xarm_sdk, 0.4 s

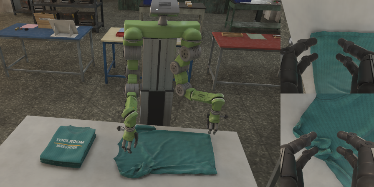R 527 -207 130, 0 0 -100, -89 45 0, 39, tips 18 -28 147, 18 27 146, -18 28 147, -18 -28 147. L 314 363 99, 0 -1 -100, 99 -12 0, 40, tips 18 28 147, 18 -28 147, -18 -28 146, -18 27 147. Base. Camera 1594 -169 1160, -86 2 -51, 1 100 1
right.set_servo_cartesian([527.2, -206.8, 129.9, 179.9, 0.0, -117.0])
right.set_gripper_position(264)
right.move_thumb(18.3, -27.8, 146.6)
right.move_index(18.4, 27.5, 146.2)
right.move_middle(-18.4, 28.0, 146.7)
right.move_ring(-18.4, -27.9, 146.7)
left.set_servo_cartesian([314.1, 363.0, 99.2, 179.9, 0.3, 83.2])
left.set_gripper_position(268)
left.move_thumb(18.3, 27.9, 146.8)
left.move_index(18.4, -27.9, 146.5)
left.move_middle(-18.4, -27.6, 146.5)
left.move_ring(-18.4, 27.4, 146.5)
base.move(0.0, 0.0, 0.0)

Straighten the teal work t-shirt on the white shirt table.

right.set_servo_cartesian([533.1, -199.3, 126.5, 179.9, -0.1, -126.3])
right.set_gripper_position(283)
right.move_thumb(18.3, -28.4, 146.6)
right.move_index(18.4, 28.7, 146.3)
right.move_middle(-18.4, 28.4, 147.2)
right.move_ring(-18.4, -28.3, 147.1)
left.set_servo_cartesian([306.7, 361.9, 94.4, 179.9, 0.3, 83.2])
left.set_gripper_position(272)
left.move_thumb(18.3, 28.1, 146.8)
left.move_index(18.4, -28.4, 146.5)
left.move_middle(-18.4, -27.9, 146.5)
left.move_ring(-18.4, 27.7, 146.6)
base.move(0.1, 0.0, 0.0)
